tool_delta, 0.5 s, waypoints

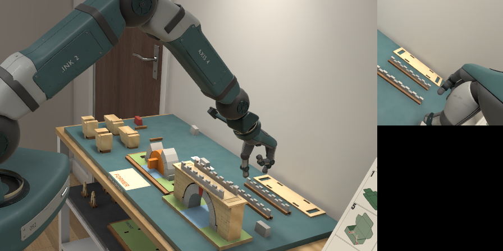R 211 557 1214, -3 100 9, 88 -2 48, 26, tips 15 18 124, 15 76 125, 6 43 74. Base. Camera 732, 2 35 94, 100 -7 0

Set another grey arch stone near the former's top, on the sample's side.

R447507580502489493499t500500500i500500500m500500500 B500500501
